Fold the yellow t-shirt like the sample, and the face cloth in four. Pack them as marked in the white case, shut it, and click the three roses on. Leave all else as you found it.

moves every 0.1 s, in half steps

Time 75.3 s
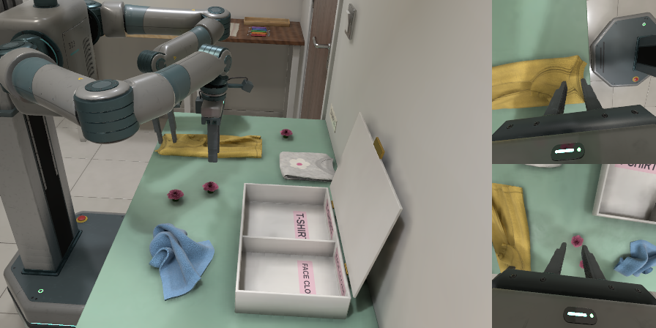C532 R483653500500600500495500400039e439585427 L441677560511599499401511501036e475597632

L501522502
L501518502
L501512502
hold
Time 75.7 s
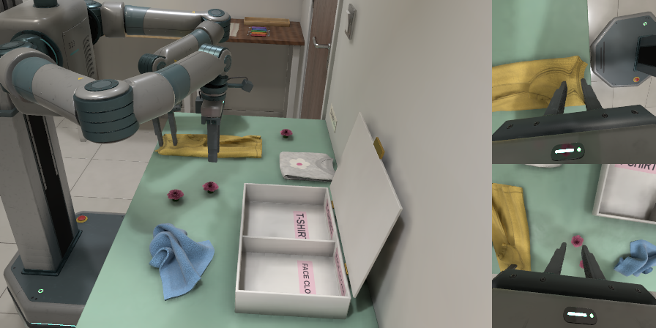C532 R483653500500600500495500400039e439585427 L441679560511599499401511501035e475599633

L501508502500500500495
L501506502
L501504502
hold
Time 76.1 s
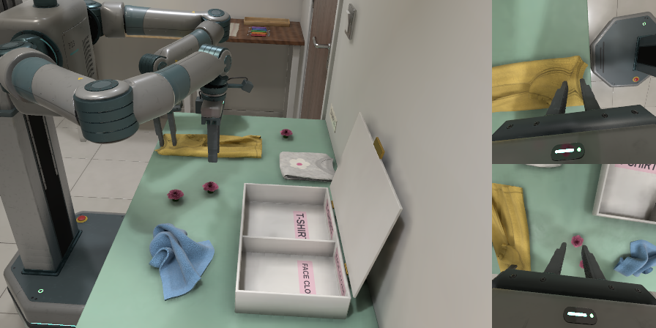C532 R483653500500600500495500400039e439585427 L441679560510599499401510501031e475599633

L501504502499500498497
L501502502
L501502502499500498496
L501504502
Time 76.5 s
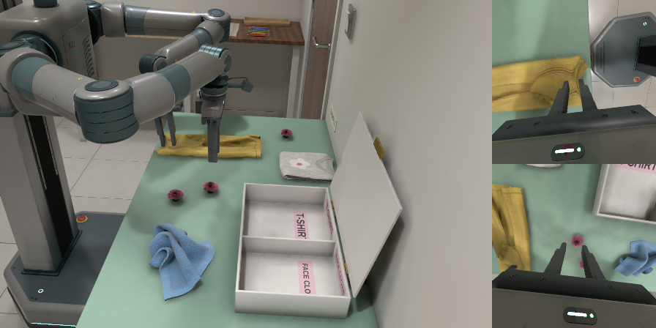C532 R483653500500600500495500400039e439585427 L442680560511599499401511501024e475599633

L501504502500498500496
hold
L501504502500500500496
L501502502500500500500
